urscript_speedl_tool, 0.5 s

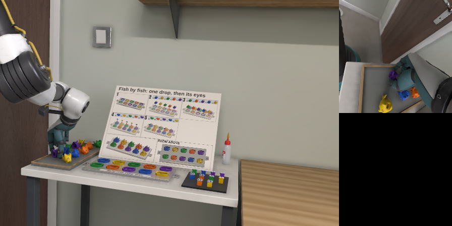R -383 314 1072, 0 100 0, -72 -1 70, 20, tips 15 22 124, 15 70 125, 6 43 74, -10 40 66, -21 39 60. Base. Camera 336, 1 13 99, 100 -6 0

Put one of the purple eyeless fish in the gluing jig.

speedl(in_tool([0.001, 0.000, 0.004, 0.00, 0.00, 0.00]), a=5)
rq_move(248)
set_thumb([0.001, 0.012, 0.000])
set_index([0.000, -0.016, 0.000])
set_middle([0.000, 0.000, 0.000])
set_ring([0.000, 0.000, 0.000])
set_little([0.000, 0.000, 0.000])
set_base([0.000, 0.000, 0.000])
